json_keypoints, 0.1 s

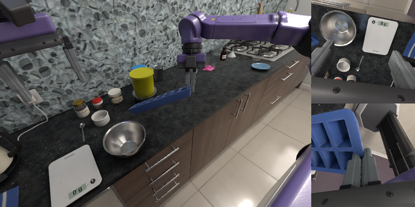R 459 -243 247, -28 29 -92, -75 -66 2, 6. L 488 133 413, 0 0 -100, 0 100 0, 94. Camera 142 97 542, 69 -40 -61, -57 -82 -11
{"right": {"points": [492.7, -277.4, 357.2, 469.0, -234.3, 247.0, 449.7, -251.6, 247.4]}, "left": {"points": [487.9, 132.7, 533.2, 488.2, 189.8, 413.2, 488.2, 75.8, 413.1]}}

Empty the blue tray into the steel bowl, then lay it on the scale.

{"right": {"points": [490.3, -213.6, 358.4, 453.6, -170.4, 251.9, 435.5, -187.8, 254.1]}, "left": {"points": [487.9, 132.5, 533.2, 488.2, 189.5, 413.2, 488.1, 75.5, 413.2]}}
